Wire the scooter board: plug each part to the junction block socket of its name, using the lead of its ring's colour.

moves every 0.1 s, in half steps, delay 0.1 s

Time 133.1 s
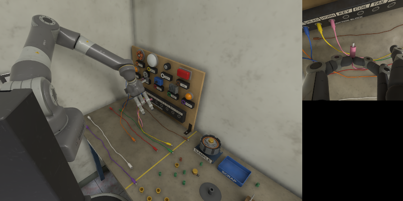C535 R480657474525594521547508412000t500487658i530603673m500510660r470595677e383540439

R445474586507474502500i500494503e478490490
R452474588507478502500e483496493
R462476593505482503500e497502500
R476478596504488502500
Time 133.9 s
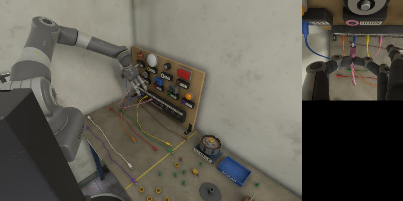C535 R469649512517593532565513426000t500487658i530596676m500510660r470595677e382542439

R513500512
hold
hold
R511502509501500499500
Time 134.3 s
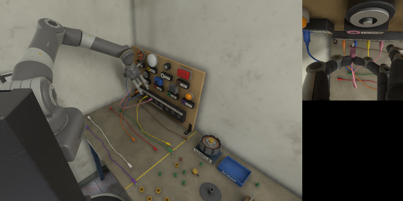C535 R471649515517593532566514426000t500487658i530596676m500510660r470595677e387544441

R519504518
R520504517
R515500514
R509498508
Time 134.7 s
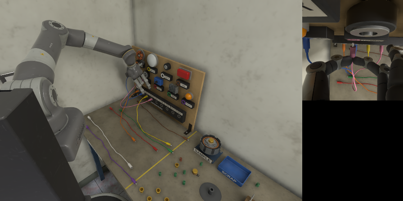C535 R475650518517593532566514426000t500487658i530596676m500510660r470595677e390546442

R505498506
R505500503
R504500502501500499500
R501494501
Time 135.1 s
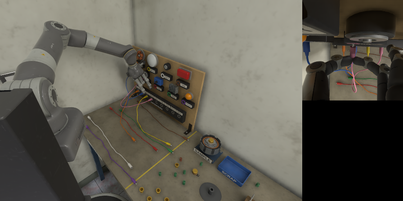C535 R476650519517593532566514426000t500487658i530596676m500510660r470595677e391547442

R501490499503500497500
R503488500504500496500
R503486500
R503484500504502496500
